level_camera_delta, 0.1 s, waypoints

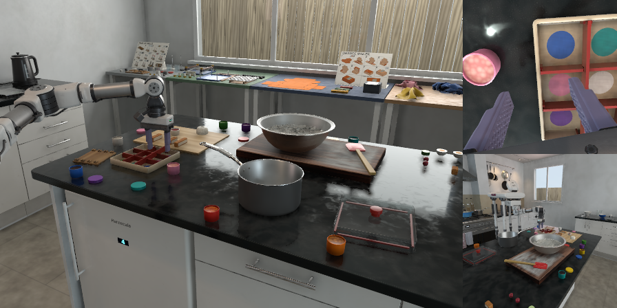R -265 477 1320, 0 100 0, -94 0 35, 62. Base. Camera 557, 0 36 93, 100 0 0

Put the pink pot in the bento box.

R531494462500488499500 B500500500
